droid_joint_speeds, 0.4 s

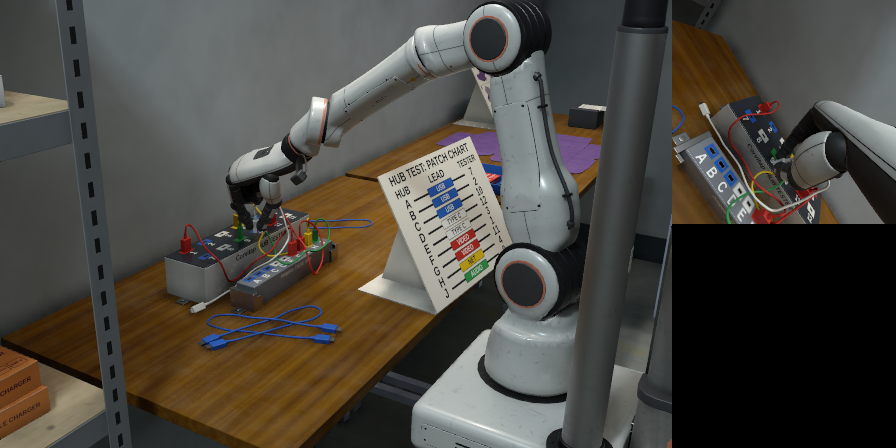R joints 11 10 113 36 16 -74, 691 -85 1015, 21 -23 -95, 94 33 13, 0, tips 18 52 176, 23 76 178, 10 64 89, -14 61 80, -32 60 72. Torso joints 507. Base. Camera -224 1035 1560, 50 -79 -36, -84 -54 1

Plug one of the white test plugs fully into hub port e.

[-0.05, -0.10, 0.21, -1.21, -0.28, 1.60, 1.00, 0.000, 0.000, 0.000, 0.000, 0.000, 0.000, 0.000, 0.000, 0.000, 0.000, 0.000, 0.000, 0.000, 0.000, 0.000, 0.000, 0.000, 0.000, 0.000]
